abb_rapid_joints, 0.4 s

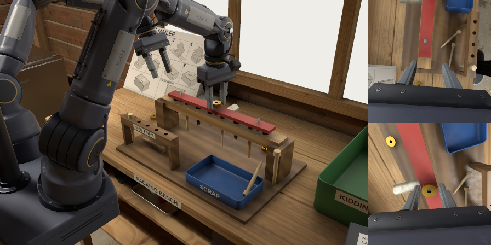R joints -22 35 -27 84 -6 64 103, 523 -226 1019, 0 0 -100, -98 21 0, 39. L joints 0 40 33 81 -18 63 -56, 509 -6 1069, 0 -42 -91, -100 0 0, 52. Torso joints 541. Base. Camera -239 -841 1492, 62 62 -48, 69 -72 -4
T_ROB_R: MoveAbsJ [-21.5,34.6,-27.3,83.7,-5.6,64.4,103.0], vmax, fine, tool0;
T_ROB_R: g_MoveTo 38.8;
T_ROB_L: MoveAbsJ [0.2,39.8,33.2,81.2,-18.3,62.6,-55.8], vmax, fine, tool0;
T_ROB_L: g_MoveTo 51.9;
Set_torso [541.1];
Set_base [0.0,0.0,0.0];

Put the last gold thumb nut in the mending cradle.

T_ROB_R: MoveAbsJ [-24.0,35.5,-31.3,83.5,-2.9,64.4,118.6], vmax, fine, tool0;
T_ROB_R: g_MoveTo 16.8;
Set_base [-0.1,0.1,0.0];
